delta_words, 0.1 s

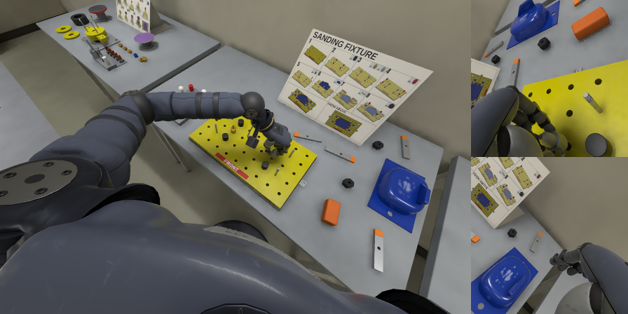R 549 261 58, 0 100 0, 43 0 90, 96, tips 15 -12 123, 21 106 124, 4 106 125, -13 107 122, -28 104 102. L 143 513 300, 0 100 0, -98 0 19, 9, tips 15 -30 124, 15 -63 125, 7 -45 63, -10 -43 56, -22 -42 51. Base. Head 21 61. Camera 579, 0 88 48, 100 0 0

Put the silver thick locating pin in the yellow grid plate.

R left 1t500500500i500500500m500500500r500500500l500500500 L down 2 close 9t501485496i502516495m500500500r500500500l501500500 B500500500
